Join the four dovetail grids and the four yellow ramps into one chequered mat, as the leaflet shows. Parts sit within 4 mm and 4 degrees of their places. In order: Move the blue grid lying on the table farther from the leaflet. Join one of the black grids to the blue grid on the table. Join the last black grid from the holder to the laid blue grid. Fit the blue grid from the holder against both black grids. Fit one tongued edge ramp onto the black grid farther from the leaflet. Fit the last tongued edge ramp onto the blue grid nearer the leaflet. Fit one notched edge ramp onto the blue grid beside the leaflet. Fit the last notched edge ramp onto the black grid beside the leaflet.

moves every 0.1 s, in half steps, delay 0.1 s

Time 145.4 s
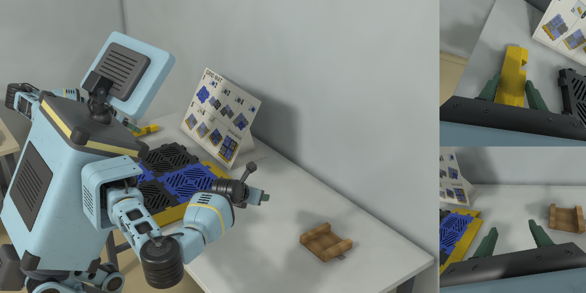C531 R522749591544558569584500446066e457720488 L400787773570567526551478417054e296722730

L502490499
Le494508496
hold
hold
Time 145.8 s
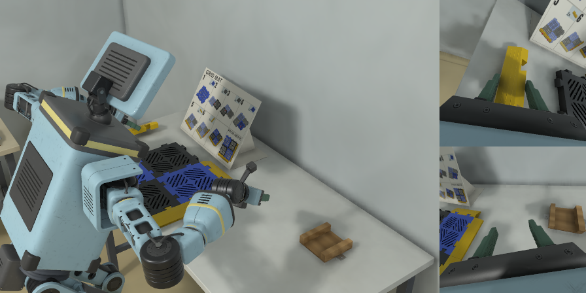C531 R522749591544558569584500446066e457721488 L400784772570567526551478417054e295723729

hold
hold
L502498499
L506494498500502500500
L514486492500506500500
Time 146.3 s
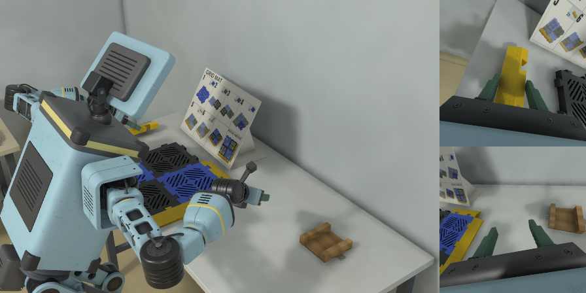C531 R522749591544558569584500446066e457721488 L400784772570567525551478417054e295723729

L525478487500510500500
L539466479500518500500
L553458471500524500500
L564456466500528500500
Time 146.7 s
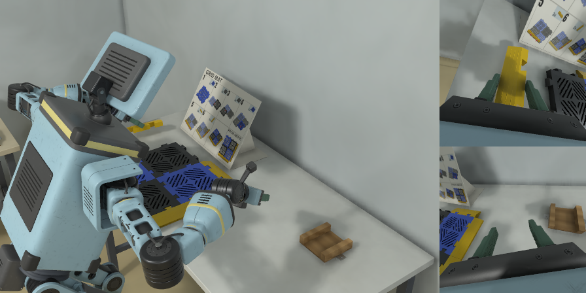C531 R522749591544558569584500446066e457721488 L407778769572567518542478412054e297723731

L572456461500532500500
L573460456500536500500
L572466454500536500500
L570472455500536500500
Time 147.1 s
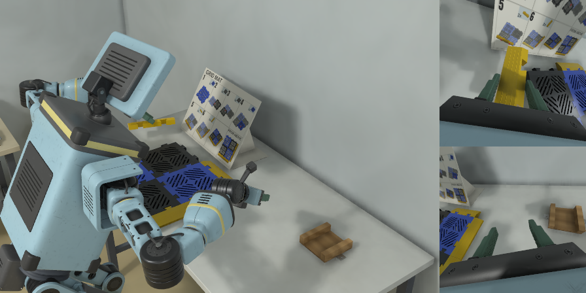C531 R522749591544558569584500446066e457721488 L422770760574567500520478404054e307724739

L566476457500538500500
L562482456500538500500
L558488458500536500500
L555492460500536500500e569496525
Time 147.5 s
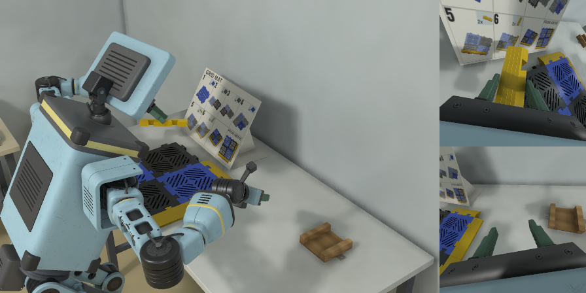C531 R522749591544558569584500446066e457721488 L437765751571567479492478403054e321724746

L553496460500536500500e572494522
L551502461502536499500e575496518
L545508462500536500500
L542512465500536500500
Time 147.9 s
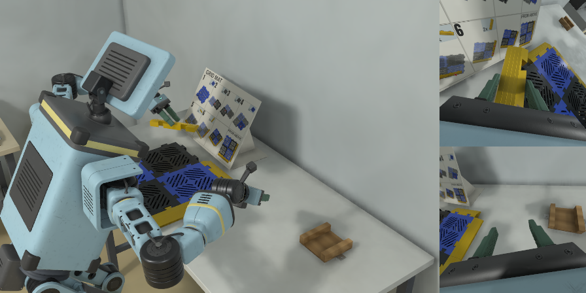C531 R522749591544558569584500446066e457720488 L448765743563567461466478408054e336723751

L539518468500536500500
L538522471500536500500
L534526473500536500500
L533532475500536500500
